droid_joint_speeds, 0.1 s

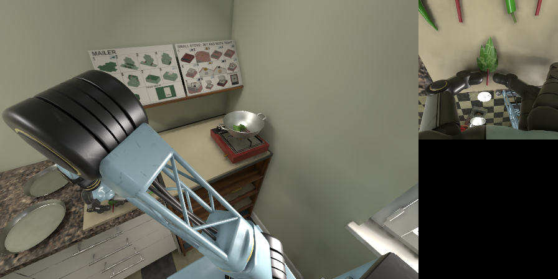R joints -52 32 -16 106 8 46 127, 550 396 22, 0 -6 -100, -7 -100 6, 18, tips 0 -22 157, 30 124 157, 0 19 160, -30 124 157. Torso joints 472. Camera 17 165 724, 70 -35 -63, -45 -89 0

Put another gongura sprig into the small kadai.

[0.00, 0.00, 0.00, 0.00, 0.00, 0.00, 0.00, 0.94, 0.000, 0.000, 0.000, 0.000, 0.000, 0.000, 0.000, -0.019, 0.000, 0.000, 0.000, 0.000, 0.000]
